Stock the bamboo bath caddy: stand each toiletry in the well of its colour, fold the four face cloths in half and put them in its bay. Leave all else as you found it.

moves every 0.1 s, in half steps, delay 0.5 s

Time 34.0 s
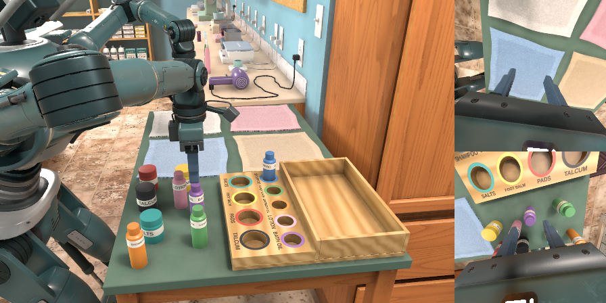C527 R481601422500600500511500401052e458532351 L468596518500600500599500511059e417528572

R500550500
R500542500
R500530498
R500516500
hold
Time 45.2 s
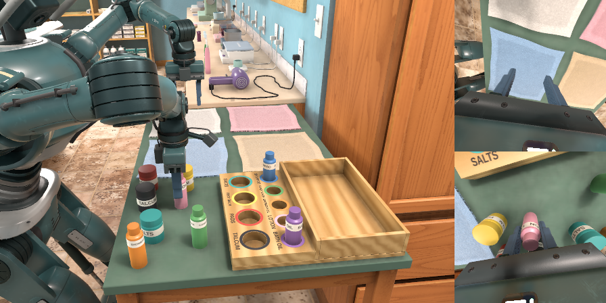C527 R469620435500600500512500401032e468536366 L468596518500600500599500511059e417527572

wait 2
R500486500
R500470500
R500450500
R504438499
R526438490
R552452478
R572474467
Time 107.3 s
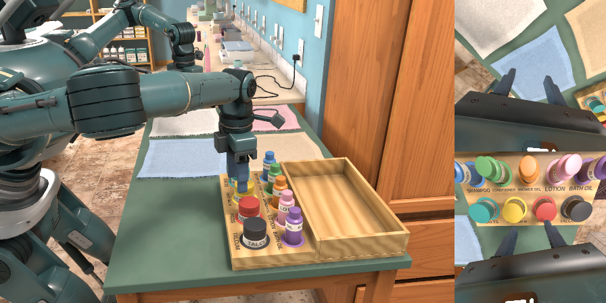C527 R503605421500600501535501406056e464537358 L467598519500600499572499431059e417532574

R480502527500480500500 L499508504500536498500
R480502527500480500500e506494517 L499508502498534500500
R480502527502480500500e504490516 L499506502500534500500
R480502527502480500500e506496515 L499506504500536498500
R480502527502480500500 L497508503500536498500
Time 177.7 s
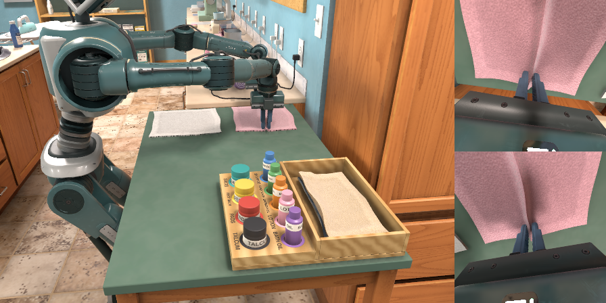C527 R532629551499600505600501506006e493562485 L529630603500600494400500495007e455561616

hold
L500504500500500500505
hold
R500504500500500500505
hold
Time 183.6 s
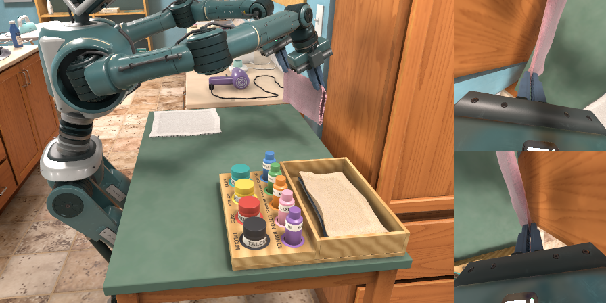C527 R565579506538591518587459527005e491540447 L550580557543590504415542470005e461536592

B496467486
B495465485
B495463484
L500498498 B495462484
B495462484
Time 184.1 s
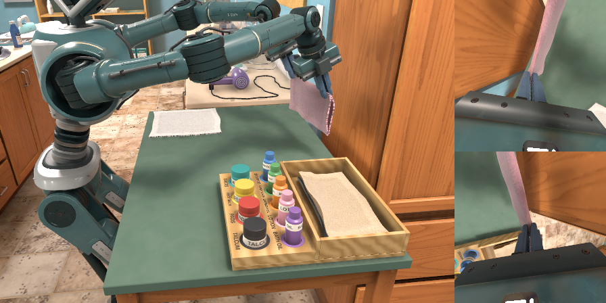C527 R567579486538591516588459524005e490540430 L553580537543590503413542473005e465536576

B495462484
B495462484
B495463484
B495465484
B496466485
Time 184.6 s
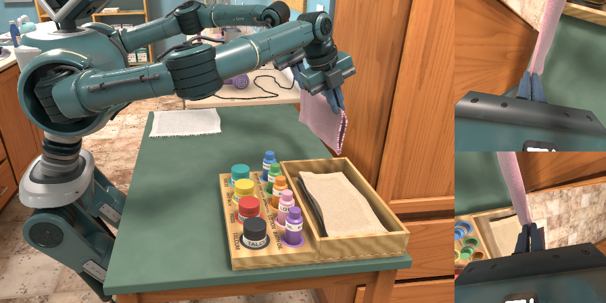C527 R567579456539591514589459519005e487540406 L556580507543590501412542478005e471536553

B496468486
B496471487
B497474489
B497477490
B497480492
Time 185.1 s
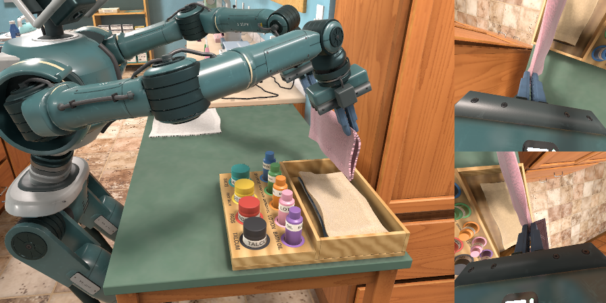C527 R565579425540591512590458514005e482540380 L558580477543590498411542483005e475536527

B498484493
B499488495
B499492496
hold
hold
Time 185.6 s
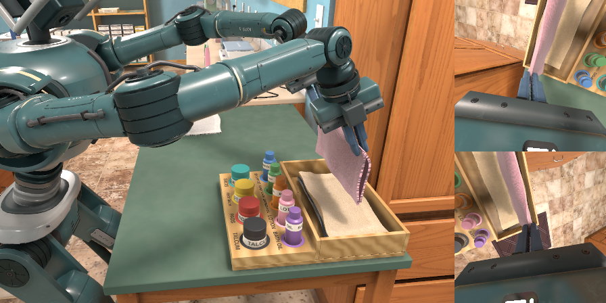C527 R563579403541591510590458510005e477540360 L558580455543590496410542487005e477536508

hold
hold
hold
hold
hold
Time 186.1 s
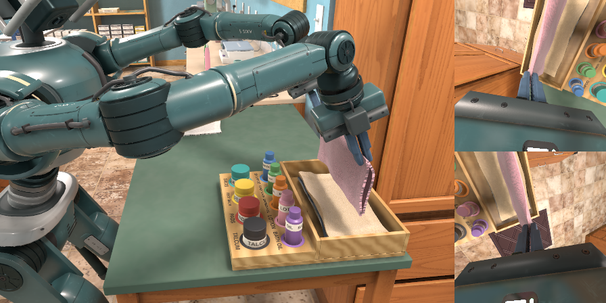C527 R561579396541591510591458508005e475540353 L557580448543590495410542489005e478536501

hold
hold
hold
hold
hold
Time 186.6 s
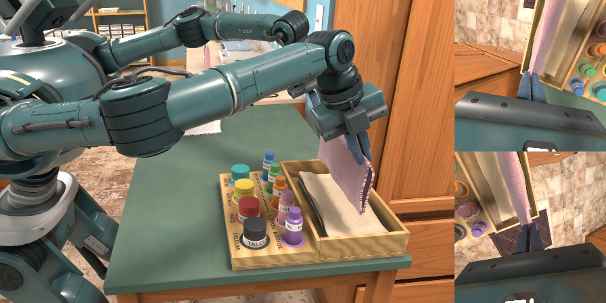C527 R562579396541591509591458508005e475540353 L557580449543590495410542488005e478536501

R507504502499500498500 L507504502499500498500
R513508507501500496500 L513508507501500496500
R520512510502500493500 L522512510502500493500
R526514511501500491500 L526514511501500491500
R533518513500500487500 L531518513500500487500
R536522514502500487500 L536522516502500487500
R533520513502500487500 L534522515500498487500
R528520510501500489500 L528520508501498489500
R521520506500500492500 L521520506501500491500
R516522503500502494500 L516522503
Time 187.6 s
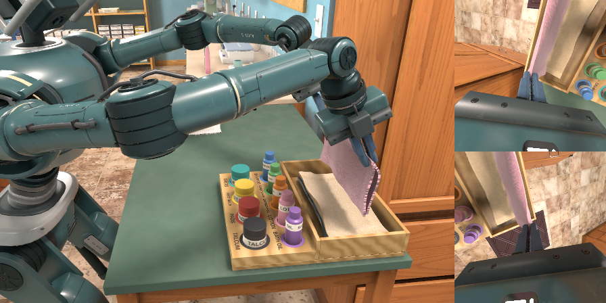C527 R566581398545589510589454508005e477542355 L561582450547588496412546489005e478538501

R513524502 L514524504501500496500
R511524503501500496500 L513524500
R504522501 L504522499
R493520498501500502500 L493520498500500500500
R487518498500500506500 L487518500499500504500
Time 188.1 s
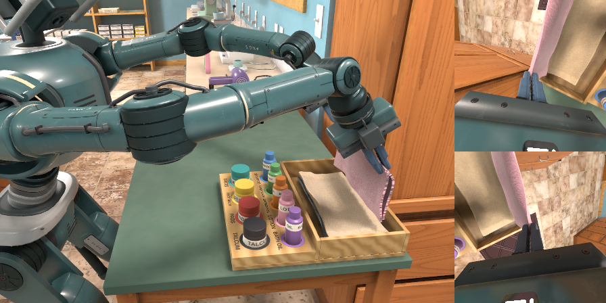C527 R574587401553584511584446508005e479546358 L569588453556583497417555489005e479542501

R483516499500500506500 L483516499500500506500
R480518498498500507500 L480518498499500509500
R478518496499500509500 L479518498499500509500
R478520496499500511500 L479520498499500511500
R478520496500500513500 L478520496499500511500
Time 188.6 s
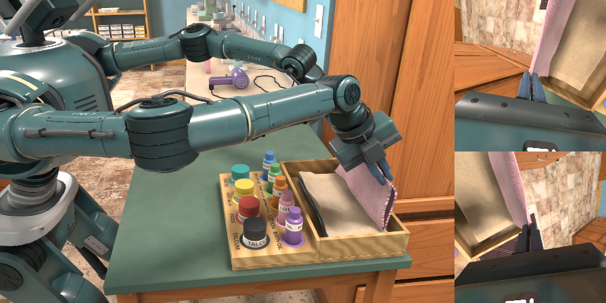C527 R575593401555583511583444507005e480549359 L571594453557582497418556489005e480545500

R479520498500500513500 L480518496499502511500
R479520498499500511500 L479518498500502513500
R480520498497498511500 L479520498498500513500
R480520496498500513500 L480520498498500513500
R479518498498500513500 L480520498498500513500
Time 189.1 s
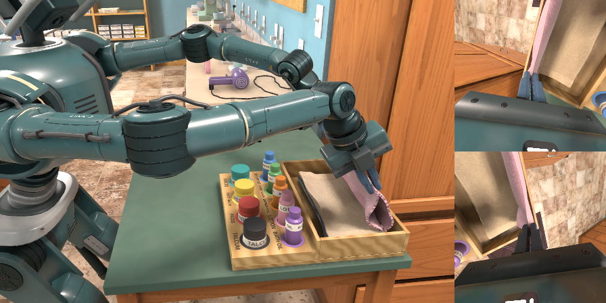C527 R570598401548587510587451508005e479550357 L566599453550586496414550488005e480546502

R479518498498500513500 L479520498500500513500
R480518498498500513500 L479520498500500513500
R480520498500500513500 L480520498498502513500
R480520498500498513500 L480518498498502513500
R480518496497498511500 L480516498499500511500
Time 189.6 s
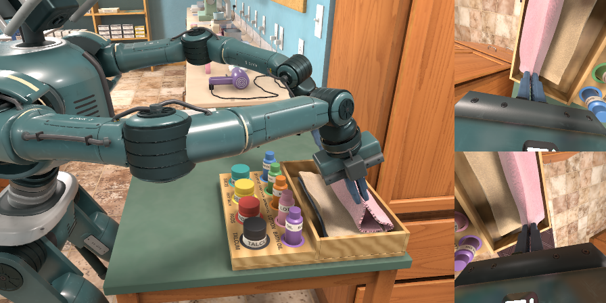C527 R564604400537592509592462509005e479551356 L560605452539592495409539488005e481549503

R480516498497500511500 L480516498499500511500
R479516498499500511500 L480516498499500511500
R480516498499500511500 L480514498499500511500
R480514498499500511500 L480514498499500511500
R480514498499500511500 L481516500499500509500
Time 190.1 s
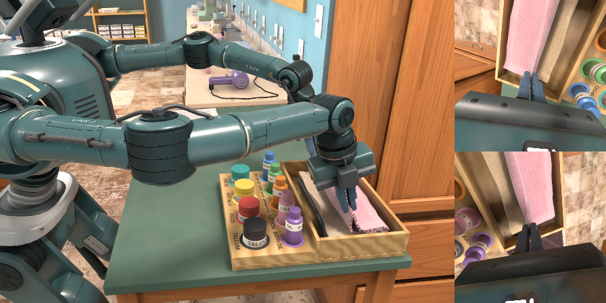C527 R559609399526596508596473510005e479553357 L554610452529596494405528488005e481551503

R482514497499500509500 L481514500499500509500
R485512498498500507500 L485510498499502509500
R489508499500500506500 L489508499
hold
L498502501
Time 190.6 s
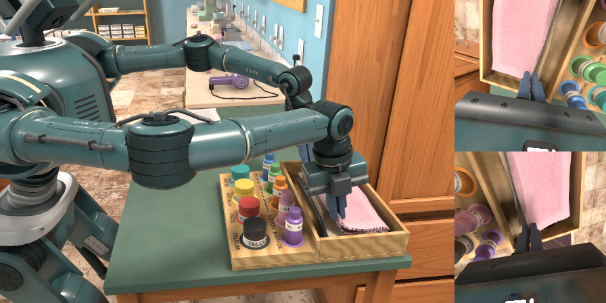C527 R553613399517598507598482510005e479554356 L549614451519598493402519488005e481553503

hold
hold
R500500500500500500519 L500500500500500500519
hold
hold
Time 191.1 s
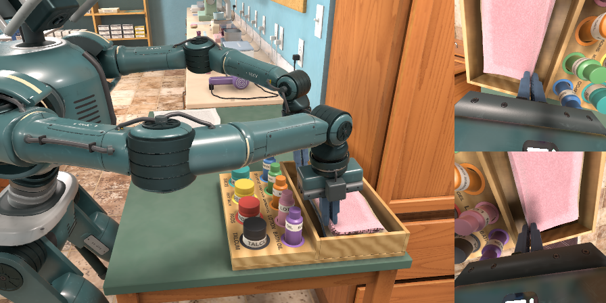C527 R550615399512599507599487510005e479555356 L546617451515599492402514489005e481554504

hold
hold
hold
R494494500 L496492499
R489486499 L491484499
R489478497 L489478499
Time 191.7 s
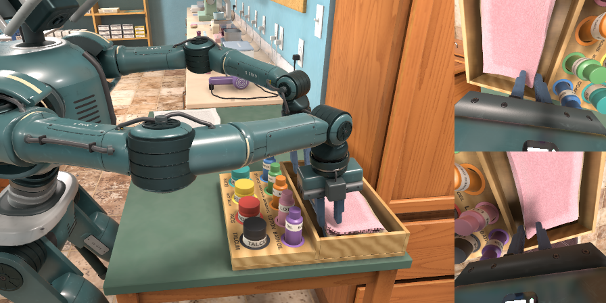C527 R550615399512599507599487510024e479555356 L546617451515599492402514489024e481554504

R491474499 L491476499
R496470499 L496470499
R498464501499500498507 L496464499500500500507
R497456499 L498456501
R498448501499500496507 L496448501501500497512
R488446510501500496500 L488446510501500496500
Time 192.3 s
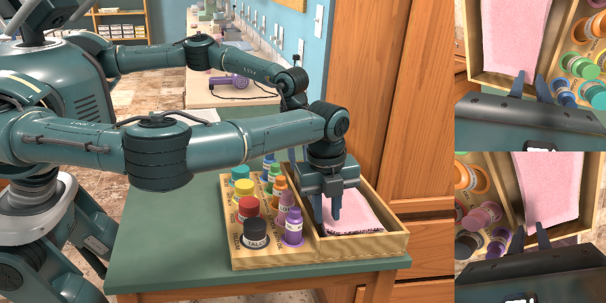C527 R548612398512599507599487510024e478553354 L544613451515599492402514489024e481551506

R476450522e491470492 L476450522
R454468542501500502500e492474494 L456468541500500500500
R436490558499502504503 L438488557501500504503
R426500565500502506500 L429500566502502506500
R426502565 L427502567502502506500e466484586
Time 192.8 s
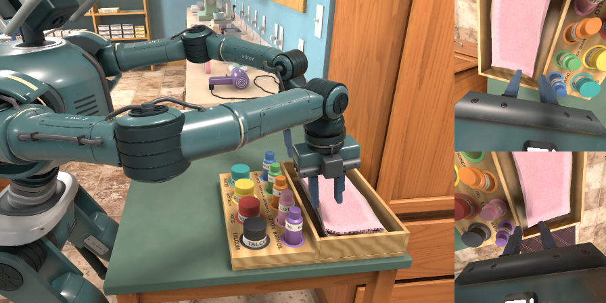C527 R547600399515599506598485510037e477547353 L543602451517598492402516489037e480545508

R426500565499500504500 L427502567502502506500
R427500567500502506504 L427502567500502506504
R425500568500502506500 L427502569500502508500
R424502566500502506500 L427502567
R426500565500500506500 L426502565502502506500
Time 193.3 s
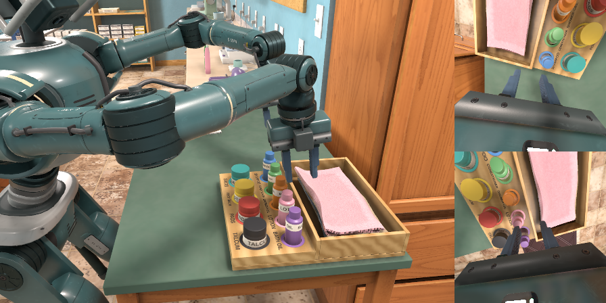C527 R535595410513599506599486509040e476543352 L531596462516598493402515489040e475540525

R426500565500500506503e509482537 L427502567502502508503
R426500565500502506500e511484541 L427502569
R426500565500502506500e511490543 L427502567500502506500
R426500565e511492549 L427502567500502506500
R426500565499500504504e509488556 L429500566502502506503
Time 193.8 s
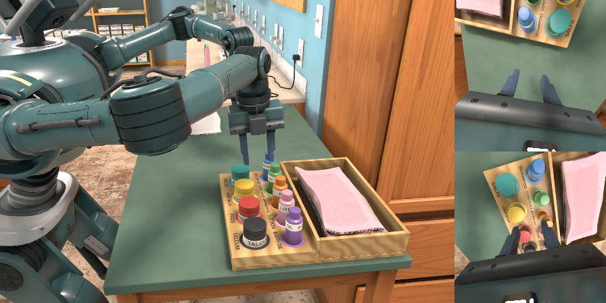C527 R514595428509599506599491508044e477541357 L511596480511599493401511491044e463539547

R426500565500502506500 L429500566502502506500
R428500564500502506500 L429502566502502508500
R433500561 L435500560
R441500552501500504500 L443500551502500506500
R457500537 L459500538
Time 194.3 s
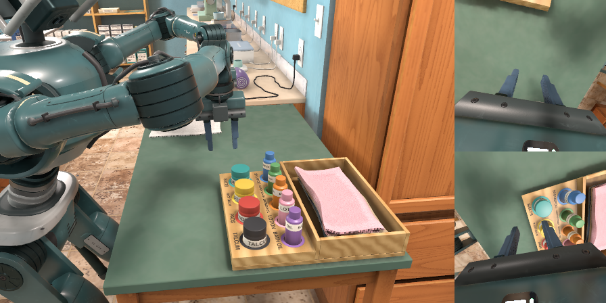C527 R492595448504600505600496507051e481537372 L489597500506600493400506493050e441543567

R474502523 L476500522
R489500512501500502500 L488500510501502502500
R497500503
hold
hold
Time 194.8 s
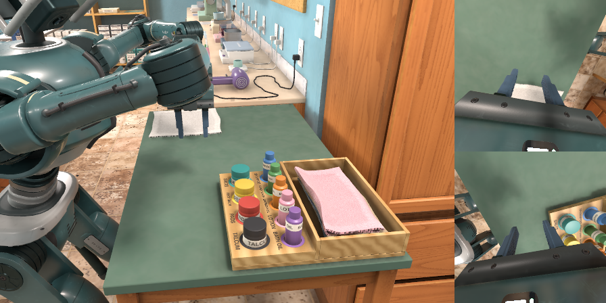C527 R476595462500600505600499506051e482535385 L473597515502600494400501494050e424549575

hold
B500502500
B500506501
B499511502
B499515502
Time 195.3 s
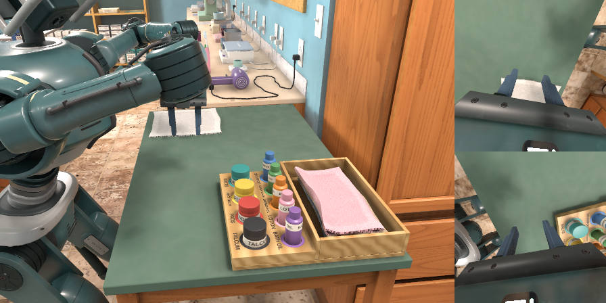C527 R472595466499600505600501506051e482535388 L470597518500600494400500495050e420551577

B498519502
B498522503
B498526504
B498529505
B498532505
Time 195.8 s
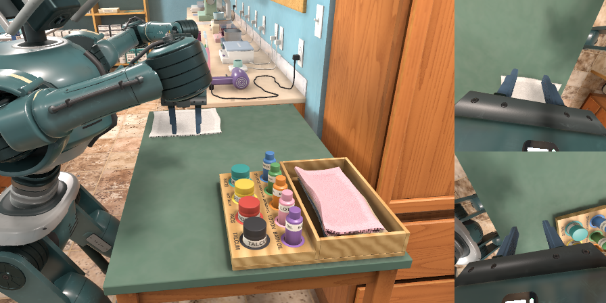C527 R472595469499600505600501506051e482535391 L469597521500600494400500494050e419551579

B498534505
B497535505
B497536505
B497538505
B497538505
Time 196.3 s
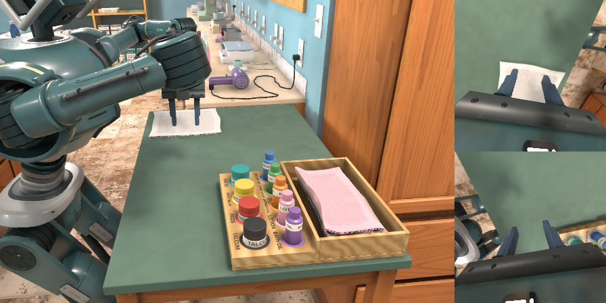C527 R470595484499600505600501508051e481535404 L466597536500600494400500493050e416551592

B497538506
B497537506
B497536505
B498534505
B498532505
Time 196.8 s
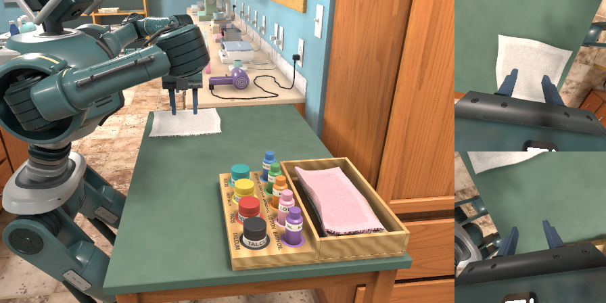C527 R467595505499600505600501510051e479535425 L462597557501600494400500491050e411551612

B498530504
B498527503
B498523503
B498519503
B499516503
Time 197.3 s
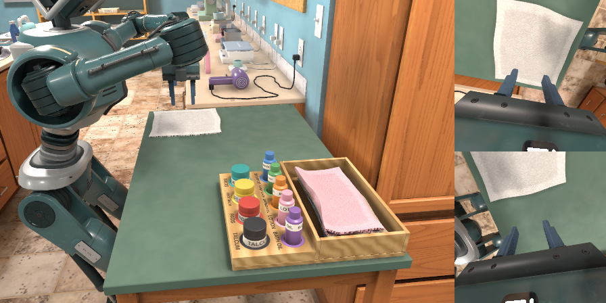C527 R463595526499600505599501512051e477535447 L457597578501600494401500489050e405551632

B499512502
B500507501
hold
L500500498
hold
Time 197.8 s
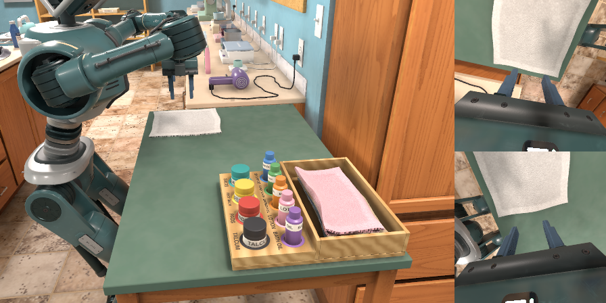C527 R461595539499600505599501513051e476535462 L454597591501600494401500488050e401551646

hold
hold
hold
R500512500 L500512500
R500528502 L500528502
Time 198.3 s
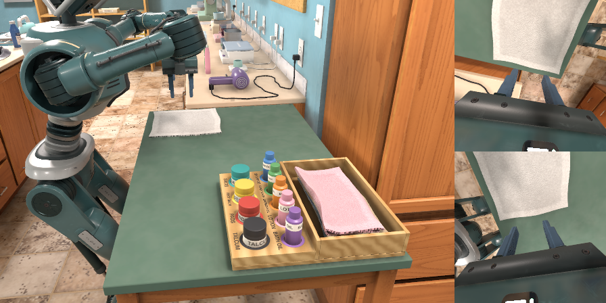C527 R460595542499600505599501513051e475535466 L454597594501600494401500487050e400551649

R501550504 L503550503
R501568504 L503566505
R501578504 L503576505
R501578504 L503578505
R501568504 L503568503
R500556502 L502556501
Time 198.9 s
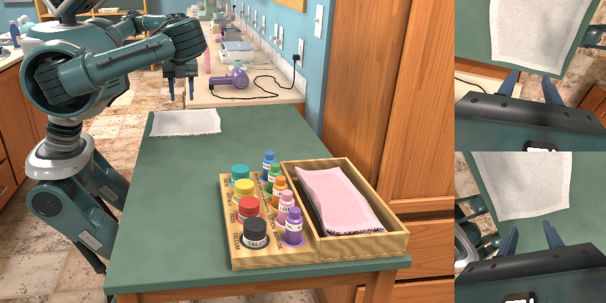C527 R460601543499600505599501513051e476538467 L454603594501600495401500487050e400552649

R500548500 L502548501
R500544500 L500544500
R500534500 L500534500
R500524500 L500522500
R500514500 L500514500
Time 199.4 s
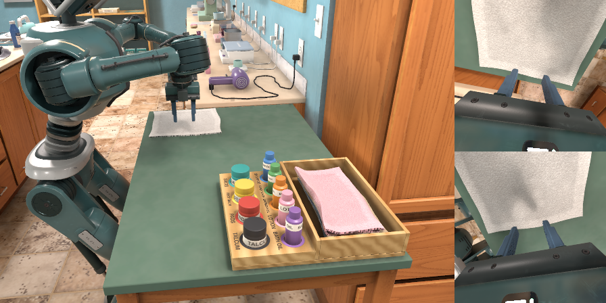C527 R461620544498600505599501513051e478548469 L454621595501600494401500487050e400557650

R500510500 L500512500
R500508500
hold
hold
hold
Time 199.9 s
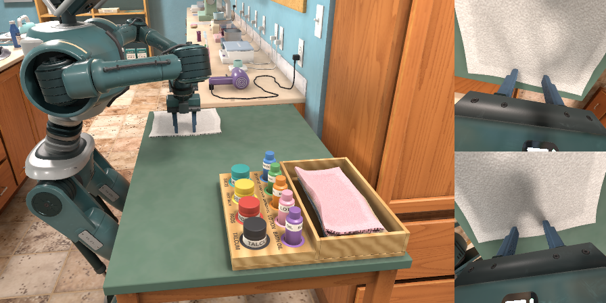C527 R461629544499600505599501513051e478553470 L454630596501600494401500487050e401558649

R500504498500500500497 L500504500500500500497
hold
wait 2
R500504500499500502496 L500504500500500500496
hold
R500504500500500500497
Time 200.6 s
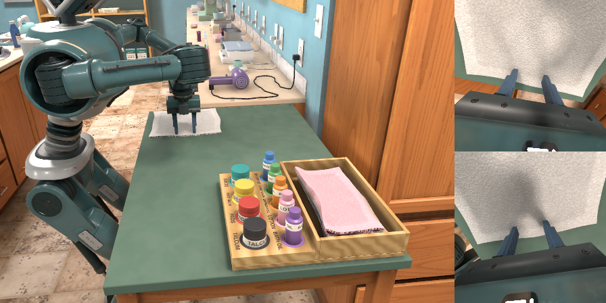C527 R461629544499600506599500513050e478553471 L454630596501600495401500487048e402558649

hold
R500504498500500502497 L500504500500500500496
hold
L500504500500500500497
hold
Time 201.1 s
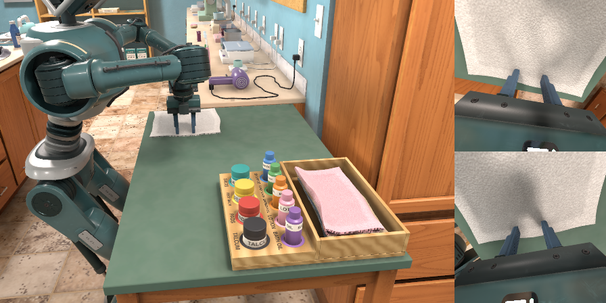C527 R461629544499600505599500513045e478553471 L454630596501600495401500487045e402558649

R498504499498500500496 L500504502498500500497
hold
L500504502500500500500
R500504500500500502497
R500504500500500502496 L500504500500500500496
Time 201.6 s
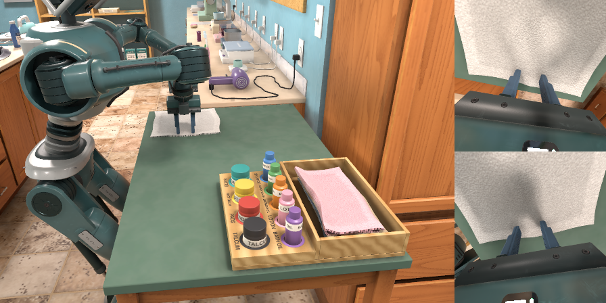C527 R461629544499600506599500513040e478553470 L454630595501600495401500487039e402558649

R500504498498500500497
R498504499498500500500 L500504500500500500497
hold
hold
R500504498500500502496 L500504502500500500496
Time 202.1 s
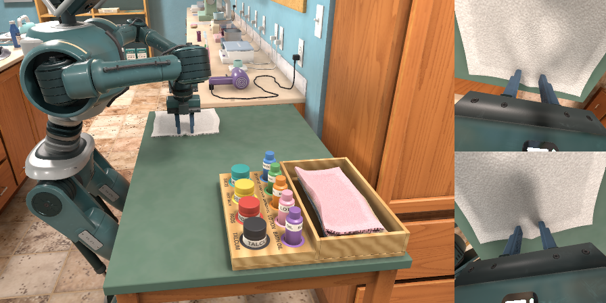C527 R461629544499600506599500513035e478553470 L454630595501600494401500488037e401558649

hold
hold
R500504498498500500496 L500504502500500500496
hold
R498504499498500500497
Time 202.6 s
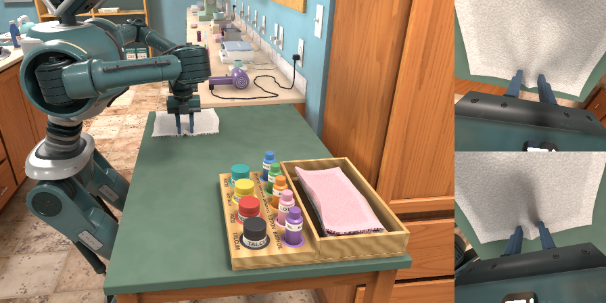C527 R461629544499600505599500513032e478553471 L454630595501600494401500488032e401558649

hold
hold
R500504500500500500497 L500504500500500500496
hold
L500504502500500500497
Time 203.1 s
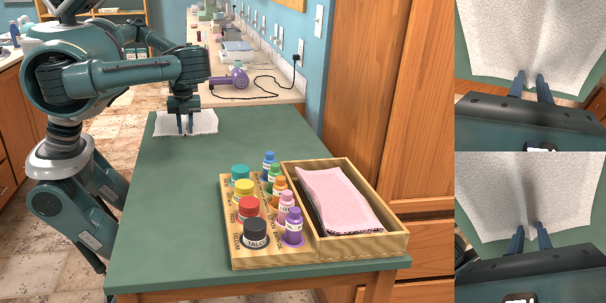C527 R461629544499600506599500513026e478553470 L454630595501600494401500488025e401558649

hold
R500504500500500502496 L500504502500500500496
hold
R500504498498500500497
hold
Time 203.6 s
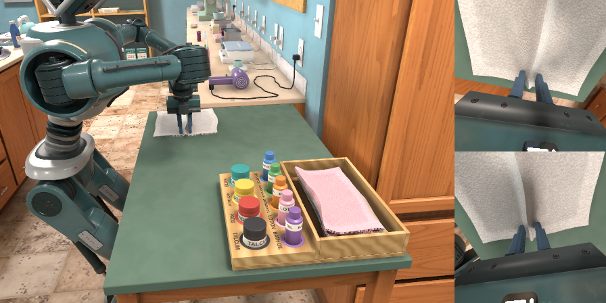C527 R461629544499600505599500513021e478553471 L454630595501600494401500488022e401558649

hold
R500504498500500500497 L500504500500500500496
hold
L500504502500500500497
R500504500500500502497
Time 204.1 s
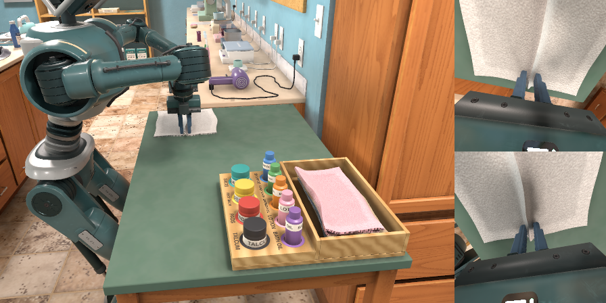C527 R461629544499600505599500513015e478553471 L454630595501600494401500488017e401558649

R500504500499500502497 L500504502500500502497
R500504500498502500497
L500504500500500500497
R500504498500500500497
hold
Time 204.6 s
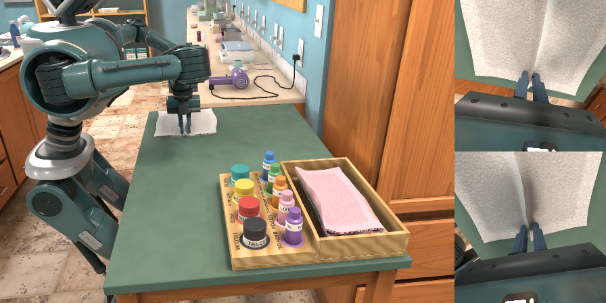C527 R461629544499600506599500513013e478553470 L454630595501600494401500488012e401558649

hold
hold
hold
R500504498500500500505
hold
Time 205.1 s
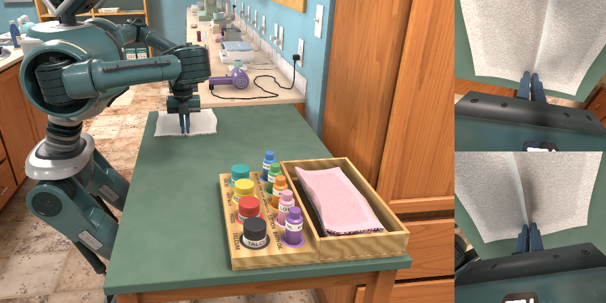C527 R461629544499600505599500513005e478553471 L454630596501600494401500488005e401558649

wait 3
R500496500 L500496500
R500488500 L500486500
R500476500 L500474500
R500464498 L500464500500500498500
R502456500500500498500 L498456500501500498500
R502452500 L498454500e490484500
R500450500500500498500 L500452500500500498500
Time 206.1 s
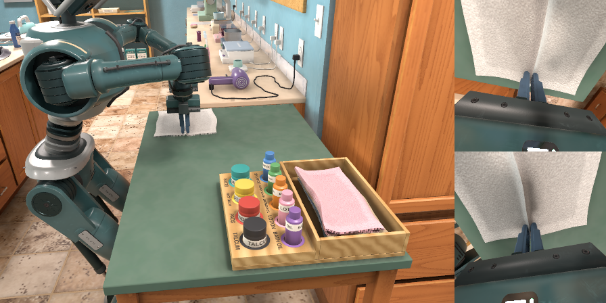C527 R461628544499600506599500513005e478553470 L455629596501600494401500488005e401558649

R500450500 L500452500500500498500
R500452500500500498500 L500452500
R502452500500500498500e493466496 L500452500501500498500
R505452497501500498500 L504452499
R509450496501500496500 L509450496501500496500
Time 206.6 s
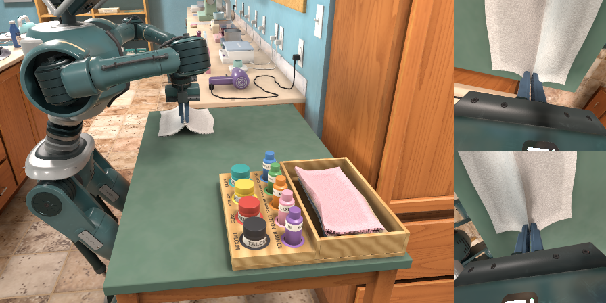C527 R461616544500600505599499513005e478546469 L454617595503600494401502488005e399555650

R517450492501500494500 L519450492501500496500
R526448488501500494500 L524450488501500494500
R531448482501500494500 L529448485500500492500
R533450482500500492500 L534448480502500491500
R540458478500500492500 L540456476502498491500e542466486
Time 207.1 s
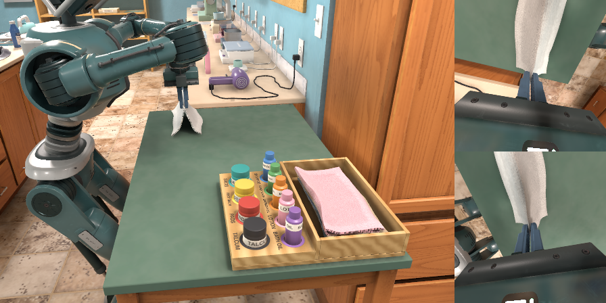C527 R462604543502600506599497512005e476539467 L455605595504600495401504488005e398554650

R547466473500500492500 L547466473500498492500
R558476466502500491500 L555476464500500492500
R565484460502500491500 L562484459500500492500
R568492455500498492500 L566490456500498492500
R568494455500498492500 L568494455500498492500
